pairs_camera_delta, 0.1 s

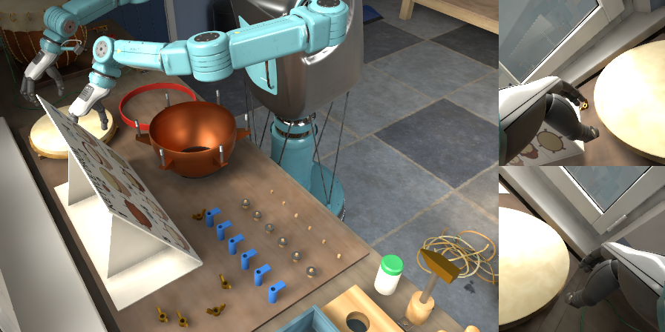R -593 -205 1294, 1 75 67, -76 44 -48, 59, tips 15 10 124, 21 84 126, 4 85 125. L -418 -89 1164, 1 75 67, 65 -51 56, 60, tips 15 -9 124, 21 -84 126, 4 -85 125. Base. Camera 790, -1 -75 -67

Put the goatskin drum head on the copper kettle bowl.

R: position x=+0 y=+13 z=+11 grip=+1 thumb thumb_x=+0 thumb_y=+0 thumb_z=+0 index index_x=+0 index_y=+0 index_z=+0 middle middle_x=+0 middle_y=+0 middle_z=+0 | L: position x=-1 y=+13 z=+10 grip=+1 thumb thumb_x=+0 thumb_y=+0 thumb_z=+0 index index_x=+0 index_y=-1 index_z=+0 middle middle_x=+0 middle_y=+0 middle_z=+0
